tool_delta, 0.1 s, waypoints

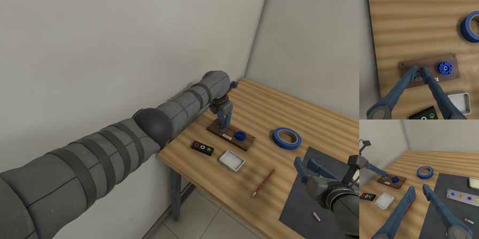R 395 497 333, 17 47 87, 98 0 -19, 22. L 209 586 614, 32 93 19, 53 -1 -85, 12. Camera 639, 1 68 73, 100 -1 0

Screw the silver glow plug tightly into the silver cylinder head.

R500500500500501499500 L497496500543503403500
